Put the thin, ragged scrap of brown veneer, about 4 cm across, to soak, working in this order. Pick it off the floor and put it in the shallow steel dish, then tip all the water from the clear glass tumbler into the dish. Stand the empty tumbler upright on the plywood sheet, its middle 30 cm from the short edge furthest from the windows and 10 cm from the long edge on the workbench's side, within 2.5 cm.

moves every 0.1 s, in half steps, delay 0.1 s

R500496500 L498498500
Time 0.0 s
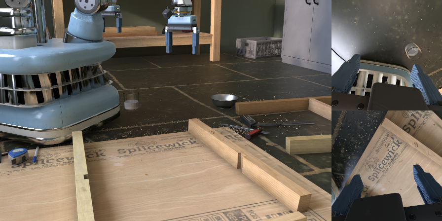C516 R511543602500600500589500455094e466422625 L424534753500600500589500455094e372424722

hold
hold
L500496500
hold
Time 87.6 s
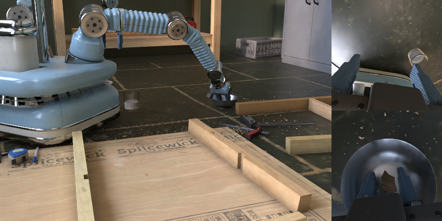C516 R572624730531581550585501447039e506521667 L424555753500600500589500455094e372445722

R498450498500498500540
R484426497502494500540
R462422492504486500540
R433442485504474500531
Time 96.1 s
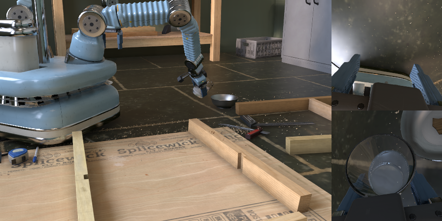C516 R541609738520577561546548425075e508505652 L424555753500600500589500455094e372445722

R510492502
hold
hold
hold
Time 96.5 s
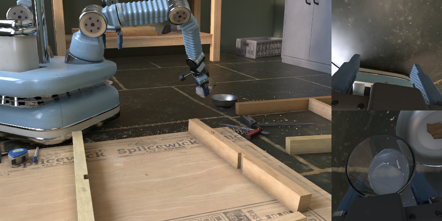C516 R544609739522578559541547422075e508504655 L424555753500600500589500455094e372445722

hold
hold
hold
hold
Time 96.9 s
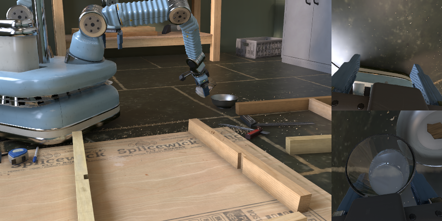C516 R544609739522578559541547422075e508504655 L424555753500600500589500455094e372445722

R502492504504506504500
R508490508506512508500
R513488515509520514500
R517484519513526519500
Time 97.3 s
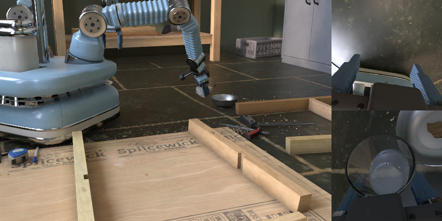C516 R544609739522578559538549422075e508504655 L424555753500600500589500455094e372445722

R519482521513530521500
R519482523513530521500
R519484523515530521500
R519486519517528521500
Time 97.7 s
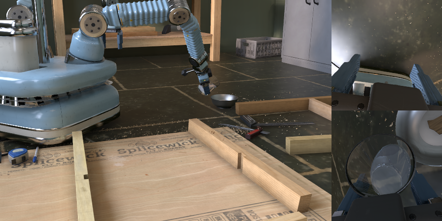C516 R548607743523576561516559421075e507505658 L424555753500600500589500455094e372445722

R519486517517526519500
R519484513519526519500
R518486513519524517500
R518488511519522517500
